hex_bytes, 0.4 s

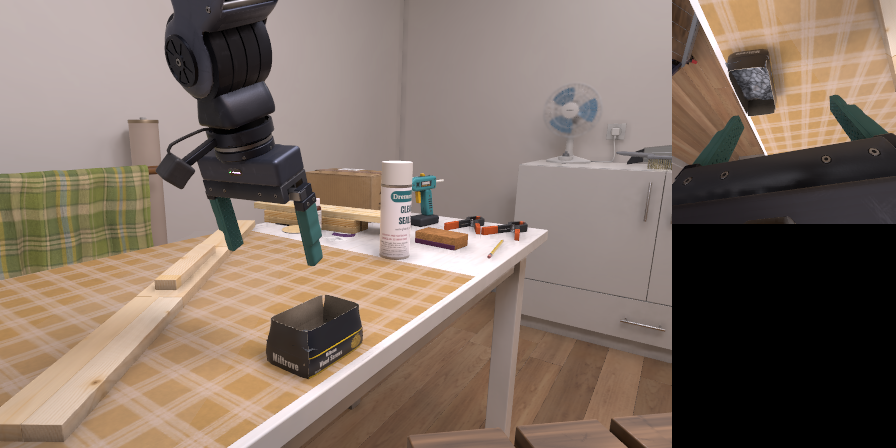R -77 138 521, 16 95 28, -86 -1 51, 110. Camera 274, 0 21 98, 100 0 0

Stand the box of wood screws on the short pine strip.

88A6419198557F48F9000
